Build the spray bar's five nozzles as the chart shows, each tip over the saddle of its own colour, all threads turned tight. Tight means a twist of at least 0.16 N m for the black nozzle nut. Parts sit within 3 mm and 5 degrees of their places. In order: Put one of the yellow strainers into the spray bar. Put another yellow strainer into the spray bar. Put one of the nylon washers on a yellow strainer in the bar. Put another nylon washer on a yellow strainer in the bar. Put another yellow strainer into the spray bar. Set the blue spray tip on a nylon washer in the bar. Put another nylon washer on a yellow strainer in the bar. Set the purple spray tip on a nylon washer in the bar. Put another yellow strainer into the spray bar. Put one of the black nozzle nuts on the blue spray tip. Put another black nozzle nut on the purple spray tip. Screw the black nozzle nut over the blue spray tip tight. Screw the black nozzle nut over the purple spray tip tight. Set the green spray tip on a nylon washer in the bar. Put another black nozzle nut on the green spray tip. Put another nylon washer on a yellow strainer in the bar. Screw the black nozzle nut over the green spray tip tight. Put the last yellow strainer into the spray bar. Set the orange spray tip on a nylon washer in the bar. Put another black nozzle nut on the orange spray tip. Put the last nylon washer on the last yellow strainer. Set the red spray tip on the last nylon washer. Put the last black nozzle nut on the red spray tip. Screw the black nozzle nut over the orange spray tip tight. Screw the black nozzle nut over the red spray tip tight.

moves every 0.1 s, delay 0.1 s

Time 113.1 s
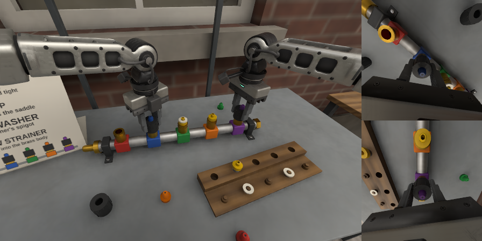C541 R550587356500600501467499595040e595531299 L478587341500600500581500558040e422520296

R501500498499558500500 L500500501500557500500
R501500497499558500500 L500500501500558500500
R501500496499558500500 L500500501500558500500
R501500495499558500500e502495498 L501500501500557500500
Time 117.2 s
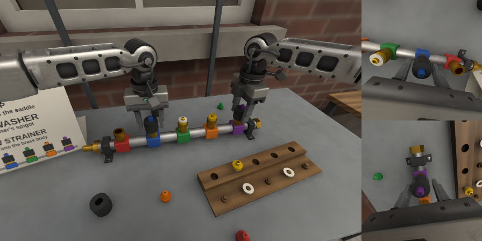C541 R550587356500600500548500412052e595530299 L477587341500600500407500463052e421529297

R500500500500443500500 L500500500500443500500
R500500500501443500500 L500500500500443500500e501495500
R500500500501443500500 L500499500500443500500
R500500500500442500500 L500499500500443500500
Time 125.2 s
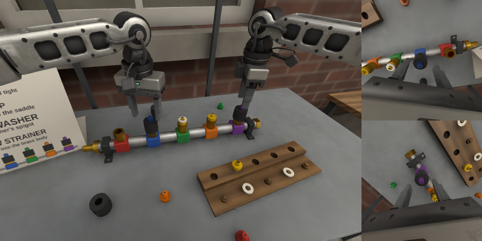C541 R550571358503600500493500400053e591523300 L474574334500600500400500509060e414523294

R499495530501473489500 L481506463500452500500
R500507534502469487500 L484508467499449500500e474497484
R499512534504468487500 L484509469499449500500
R499515533505467488500 L485509469500449500500
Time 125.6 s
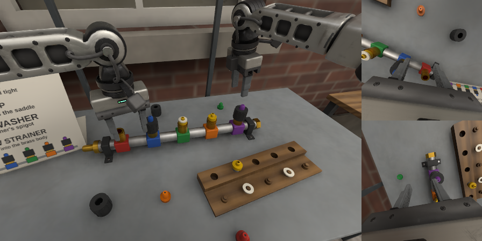C541 R549571370517598505530500405053e580521305 L467577321500600500415500448060e405523288

R499516532507466488500 L485509469500449500500
R498518532509466489500 L485510470500449500500
R497520531510467490500 L484511469499449500500
R496522531511468492500 L483514467499449500500e480501480
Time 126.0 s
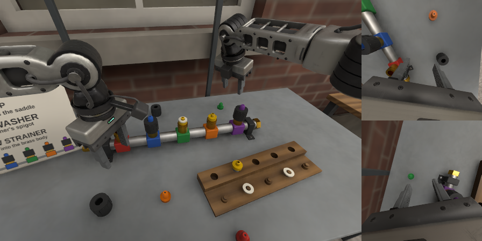C541 R548579385526592529576500435053e572526308 L460582306500600500483500402060e393524279

R495523530511470494500 L482517465500450500500
R496525526509476496500 L485517469500463500500
R497525520506484497500 L489517476499479500500
R498520513503492499500 L493515486499491500500
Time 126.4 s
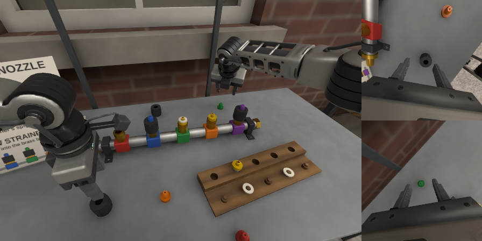C541 R547588396519586547593500463053e574530308 L454588294500600500534500406060e386525272

R498513506 L496511493
R499507502 L498506497
L499503499
R501501500 L500501500
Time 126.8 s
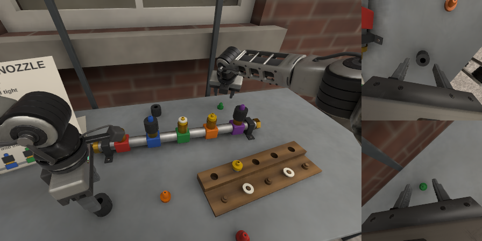C541 R546593398517585549594500467053e572534309 L452592291500600500539500408060e384528269

hold
hold
R498507500500500500492 L500509498
R497514500 L500518496
R497518500 L500523497
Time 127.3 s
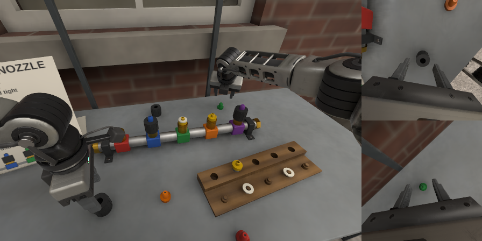C541 R546595398517585549594500467045e571536309 L452595290500600500538500408060e384530270

R498517500 L500522499
R499517500 L499520500
R500516500 L500517500
R500512500 L500512500
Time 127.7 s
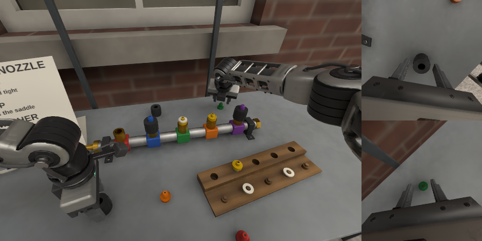C541 R545601398517585549594500467045e569539309 L452603290500600499538500408060e384534270

R500507500 L500507500
R500503500 L500503500
hold
hold
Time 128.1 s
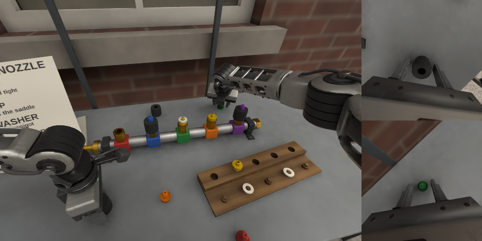C541 R545605398517585549594500467045e569541309 L452607290500600500538500408060e385536271

hold
R500499500500500500465
hold
hold
hold
